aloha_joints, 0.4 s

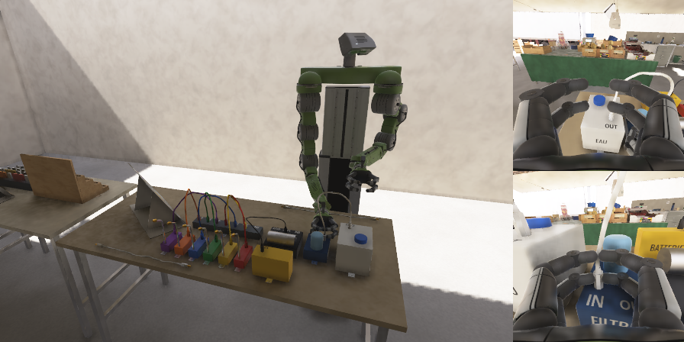R joints -23 4 -3 68 29 29 50, 630 -32 86, 99 15 0, 15 -99 -1, 0, tips 18 -8 129, 18 8 130, -18 12 129, -18 -13 129. L joints -27 -65 84 70 85 36 -12, 545 106 287, 100 7 -6, 7 -100 0, 26, tips 18 21 131, 18 -21 131, -18 -21 131, -18 21 131. Torso joints 775. Base. Camera 1729 26 827, -88 -29 -38, -30 95 -3
[-0.470, -1.131, 1.464, 1.220, 1.490, 0.628, -0.217, 0.21, 0.018, 0.021, 0.131, 0.018, -0.021, 0.131, -0.018, -0.021, 0.131, -0.018, 0.021, 0.131, -0.399, 0.076, -0.044, 1.183, 0.505, 0.498, 0.869, 0.00, 0.018, -0.008, 0.129, 0.018, 0.008, 0.130, -0.018, 0.012, 0.129, -0.018, -0.013, 0.129, 0.775, 0.000, 0.000, 0.000]

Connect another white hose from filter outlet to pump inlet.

[-0.472, -1.135, 1.464, 1.224, 1.489, 0.631, -0.217, 0.21, 0.018, 0.021, 0.131, 0.018, -0.021, 0.131, -0.018, -0.021, 0.131, -0.018, 0.021, 0.131, -0.417, -0.015, -0.019, 1.270, 0.578, 0.483, 0.799, 0.16, 0.018, -0.017, 0.130, 0.018, 0.019, 0.130, -0.018, 0.018, 0.131, -0.018, -0.017, 0.131, 0.775, 0.000, 0.000, 0.000]
